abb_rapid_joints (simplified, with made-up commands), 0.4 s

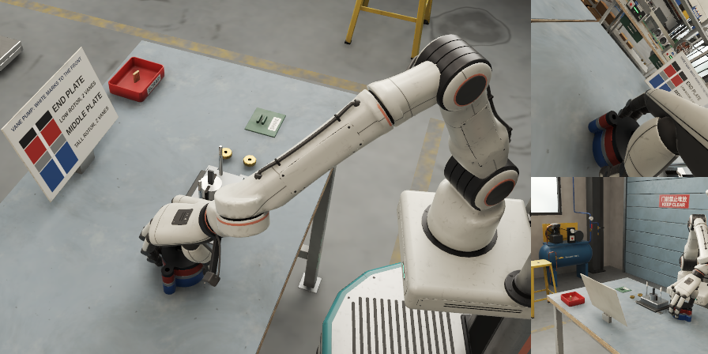R joints -30 23 97 -62 58 53, 657 212 30, -5 -20 -98, 96 -26 1, 81, tips 22 14 177, 34 115 178, 9 116 178, -14 57 94, -30 56 85. Torso joints 403. Base. Camera 479 975 1097, 2 -69 -72, -100 -7 4
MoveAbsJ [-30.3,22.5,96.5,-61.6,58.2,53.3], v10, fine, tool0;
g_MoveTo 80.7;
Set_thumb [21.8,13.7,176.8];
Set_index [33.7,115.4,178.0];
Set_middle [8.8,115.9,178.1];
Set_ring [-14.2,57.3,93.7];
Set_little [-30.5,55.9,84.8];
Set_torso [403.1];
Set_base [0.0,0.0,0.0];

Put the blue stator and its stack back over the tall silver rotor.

MoveAbsJ [-30.4,22.5,96.6,-61.5,58.2,53.3], v10, fine, tool0;
g_MoveTo 62.9;
Set_thumb [23.8,56.5,169.7];
Set_index [31.6,95.0,176.0];
Set_middle [8.0,97.5,173.8];
Set_ring [-14.1,57.2,87.5];
Set_little [-29.0,57.0,78.8];
Set_base [0.1,0.0,0.0];
